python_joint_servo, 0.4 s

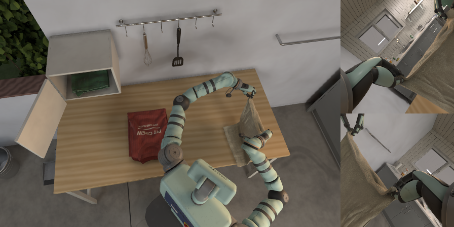R joints 76 18 -45 103 62 -140 121, 541 12 1148, 43 -5 -90, 89 -11 44, 0, tips 13 35 103, 19 45 105, 7 44 104. L joints 76 60 -51 64 134 -56 -26, 667 237 1148, 29 -33 -90, -60 67 -44, 0, tips 14 -37 103, 20 -45 106, 4 -43 105. Torso joints 283. Base. Camera -166 -37 2335, 29 36 -89, 78 -63 0
right.servo_j([1.330, 0.314, -0.787, 1.804, 1.078, -2.442, 2.104])
right.gripper.move(0.000)
right.move_thumb(0.013, 0.035, 0.103)
right.move_index(0.019, 0.045, 0.105)
right.move_middle(0.007, 0.044, 0.104)
left.servo_j([1.330, 1.054, -0.892, 1.123, 2.341, -0.983, -0.446])
left.gripper.move(0.000)
left.move_thumb(0.014, -0.037, 0.103)
left.move_index(0.020, -0.045, 0.106)
left.move_middle(0.004, -0.043, 0.105)
torso.move(0.283)
base.move(0.000, 0.000, 0.000)

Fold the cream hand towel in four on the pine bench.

right.servo_j([1.274, 0.348, -0.813, 1.740, 1.040, -2.349, 2.087])
right.move_thumb(0.018, 0.066, 0.084)
right.move_index(0.015, 0.022, 0.092)
right.move_middle(0.004, 0.034, 0.098)
left.servo_j([1.349, 0.955, -0.963, 1.042, 2.237, -0.947, -0.404])
left.move_thumb(0.014, -0.051, 0.097)
left.move_index(0.016, -0.032, 0.101)
left.move_middle(0.004, -0.039, 0.101)
